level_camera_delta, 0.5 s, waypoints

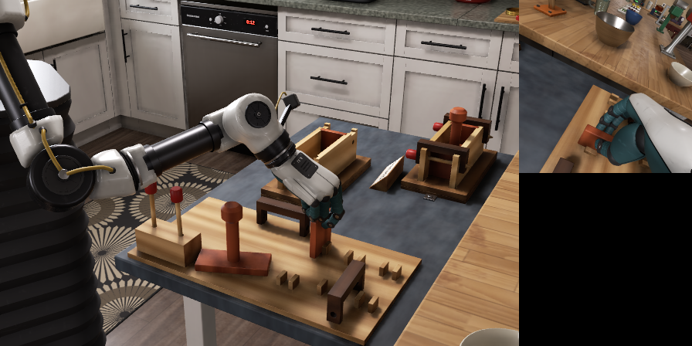R 102 558 978, 13 97 21, 85 0 -53, 7, tips 15 35 124, 24 57 125, 6 57 125, -10 40 61, -21 40 55. Base. Camera 638, -1 43 90, 100 1 0

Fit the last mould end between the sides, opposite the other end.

R500476501501499500493t502515495i499493497m500494497r500501496l500500497 B500500500
